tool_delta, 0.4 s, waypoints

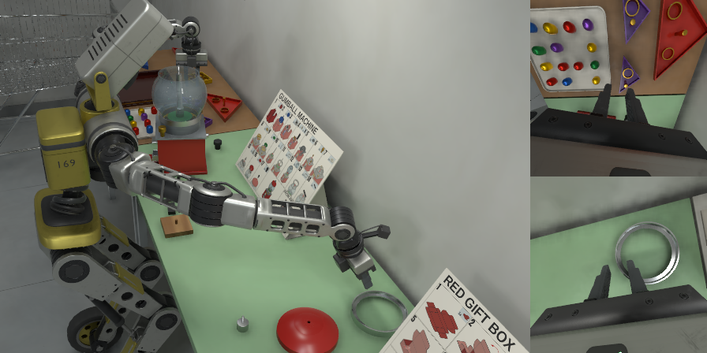R 291 949 1030, 40 91 15, 38 -1 -93, 30. L -224 858 1941, 0 100 0, 99 0 13, 26. Base. Camera 1024, 3 54 84, 100 -5 0

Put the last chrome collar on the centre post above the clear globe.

R490499524501500501500 L500500500 B500500500
